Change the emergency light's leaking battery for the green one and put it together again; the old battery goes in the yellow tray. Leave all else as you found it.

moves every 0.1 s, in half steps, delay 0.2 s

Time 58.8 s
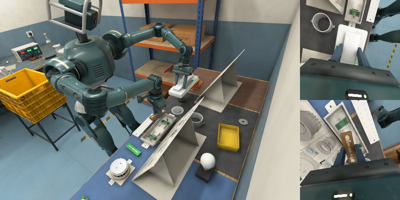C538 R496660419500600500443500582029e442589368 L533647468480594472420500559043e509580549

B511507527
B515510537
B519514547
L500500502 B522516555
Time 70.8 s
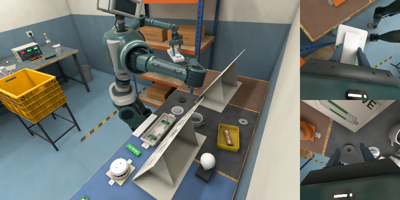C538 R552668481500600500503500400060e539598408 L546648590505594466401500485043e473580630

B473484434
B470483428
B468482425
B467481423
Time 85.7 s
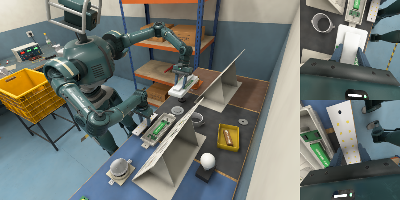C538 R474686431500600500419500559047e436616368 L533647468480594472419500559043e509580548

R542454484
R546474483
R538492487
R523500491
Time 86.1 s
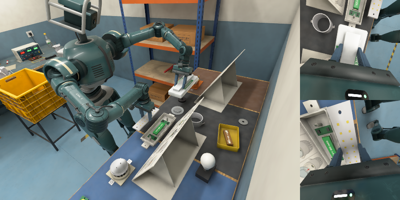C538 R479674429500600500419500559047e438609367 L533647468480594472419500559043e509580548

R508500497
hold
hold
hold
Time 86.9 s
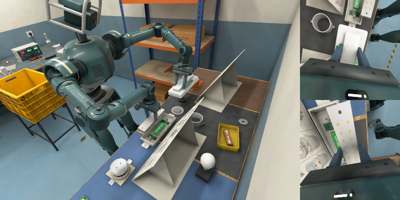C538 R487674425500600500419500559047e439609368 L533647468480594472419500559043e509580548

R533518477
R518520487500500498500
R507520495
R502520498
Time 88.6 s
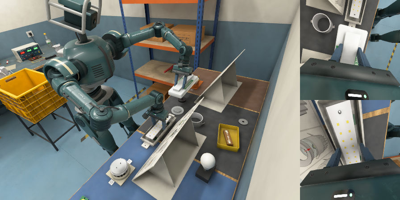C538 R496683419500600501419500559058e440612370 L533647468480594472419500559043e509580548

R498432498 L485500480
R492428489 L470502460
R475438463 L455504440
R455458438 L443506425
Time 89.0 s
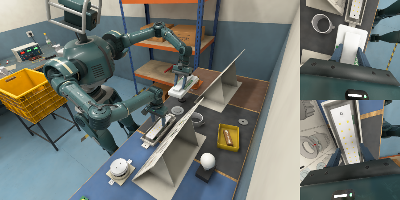C538 R495674419500600501419500559058e440608369 L531648466480594472419500559043e509580547

R443476423 L438506418e514492440
R440486420 L438506416e512492430
R440490418 L438506416e508490430
R442490417 L438506418e506494424
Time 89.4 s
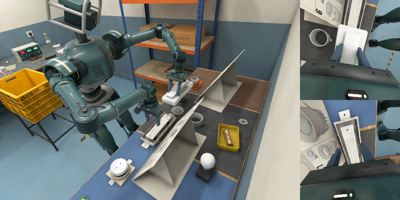C538 R487664407501600501419500559058e430602358 L520649451480594473419500559043e512579537

R440490418 L438506416e501494423
R440490420 L438508416e497496420
R440488420e409480472 L440510420e493500418
R442488419e412478480 L445514425e489506423
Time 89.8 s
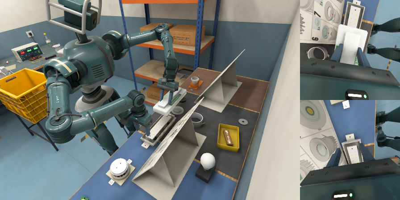C538 R474661389501600501419500559058e411600347 L506651432480594473419500559043e513578520

R444490421 L455524442e489512437
R448492429 L470536460e492520455
R460494445 L483542476e494522469
R472496461 L490544487e497526480
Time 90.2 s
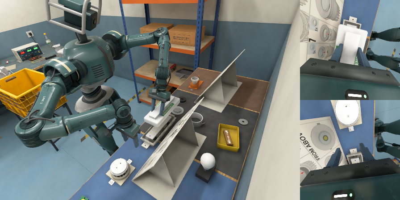C538 R461659372501600501419500559058e391596343 L494654416480594473419500559043e511579503

R485498480 L497546494e498526486
L500540498e499522492
L500524500500500500500e500514498
L500506500e500504498
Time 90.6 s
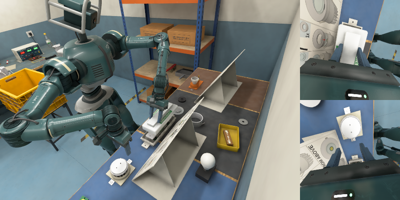C538 R454658363501600501419500559058e382594342 L491664413480594472419500559043e510585498

R500500500 Le500500500
hold
hold
hold
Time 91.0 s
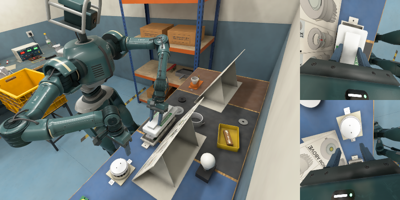C538 R454658363500600501419500559058e382594342 L491668413480594472419500559043e510587498

hold
L492502487502500500500
L484506472504500499500
L479510469504500497500
L482512474504500497500
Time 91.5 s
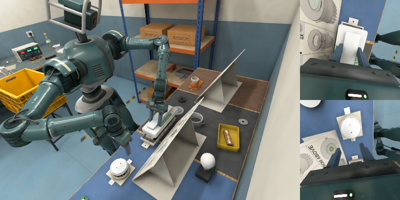C538 R454658363500600501419500559058e382594342 L490668411480594473419500559043e509587496

L490516485504500497500e488504473
L495518495504500497500e491504481
L500518498e495504491
L502514500
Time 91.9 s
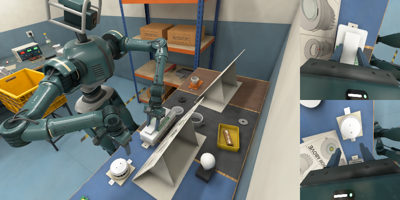C538 R454658363500600501419500559058e382594342 L487671406481595475419500559043e506589489

L502506502
L501502504
L503502504498500500500
L502504502494500503500
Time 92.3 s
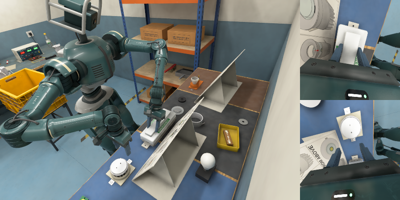C538 R454658363500600501419500559058e382594342 L487674406482595476419500559043e506590488

L502506502
L500506502498500502500
hold
hold
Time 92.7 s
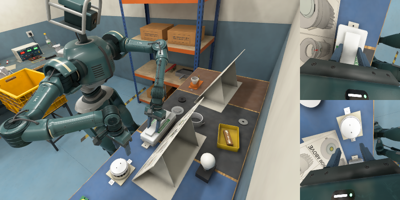C538 R454658363500600501419500559058e382594342 L487675407480594473419500559043e507591490

hold
L500508500500500500500
L500514500498500502500
L500518500496500503500
L500522502
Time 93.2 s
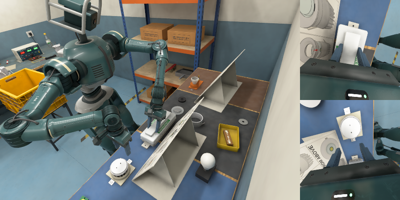C538 R454658363500600501419500559058e382594342 L487675407479594472419500559043e507592490

L500522502
L500520502
L500512502
L500502502504500499500
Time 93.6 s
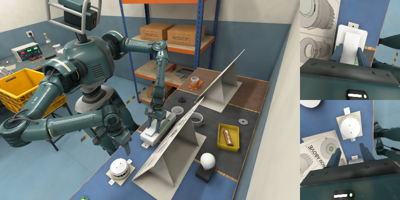C538 R454658363500600501419500559058e382594342 L487675406478593471419500559043e507593491

L500492502504500497500
L500484502506500497500
L500482500
hold
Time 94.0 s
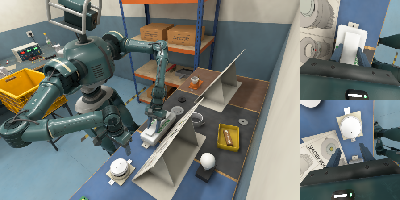C538 R454658363500600501419500559058e382595342 L487675407479594472419500559043e507593491

hold
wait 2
L500504500
L500510500
L500508502
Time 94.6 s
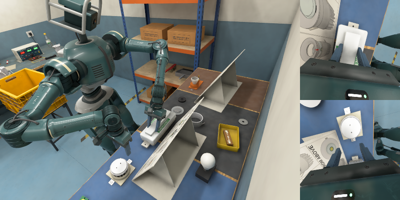C538 R454658363500600501419500559058e382594342 L487673407479594472419499559043e507591491

hold
L502496502
hold
hold
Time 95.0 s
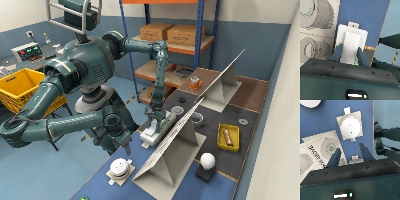C538 R454658363500600501419500559058e382594342 L487675407479594472419500559043e507593490

hold
L498498500500500500522
hold
hold
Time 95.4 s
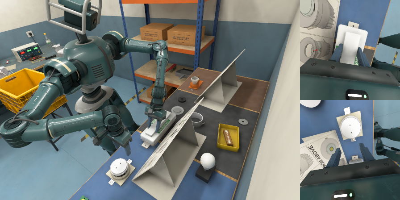C538 R454658363500600501419500559058e382594342 L487675407479594472419499559043e507593490

hold
hold
L500502500
hold
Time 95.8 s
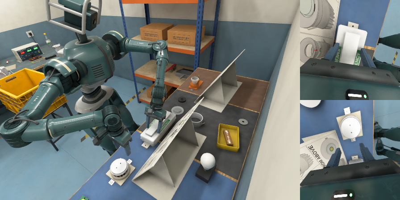C538 R454658363500600501419500559058e382594342 L487675407479594472419499559065e507592491

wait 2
L500480500
L500458500e503468504
L502444500
L502438502
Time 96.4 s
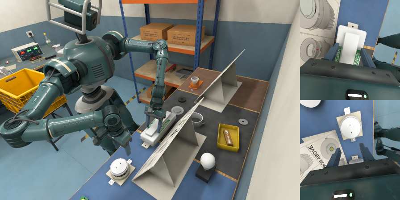C538 R454658363500600501419500559058e382594342 L487672407479594472419499559065e507592491

L507428509
L515420520
L523430533
L528444539
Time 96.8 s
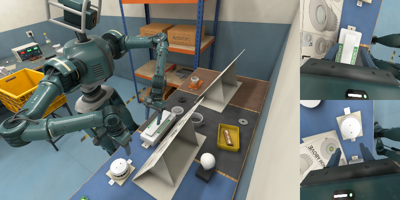C538 R454658363500600501419500559058e382594342 L488657408479594472419500559065e508583494

L525460535e506474540
L520472525
L510486515
hold
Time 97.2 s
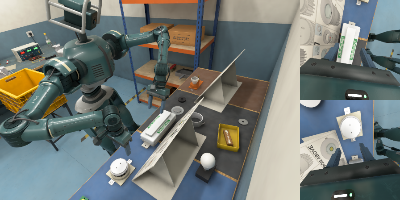C538 R454658363500600501419500559058e382594342 L494646416479594472419500559065e510576503

hold
hold
hold
hold
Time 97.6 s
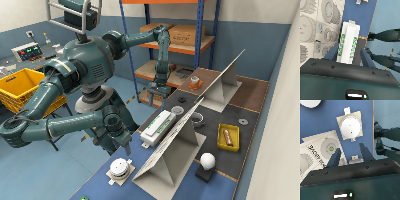C538 R454658363500600501419500559058e382594342 L495645417479594472420499559065e511575505

hold
hold
hold
hold
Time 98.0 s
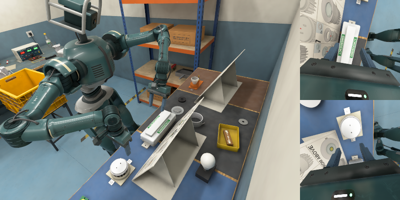C538 R454658363500600501419500559058e382594342 L495645417479594472419499559065e511575505

hold
hold
hold
hold
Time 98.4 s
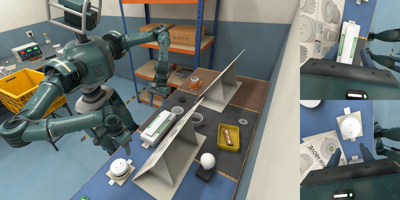C538 R454658363500600501419500559058e382594342 L495645417479594472419499559065e511575505

done
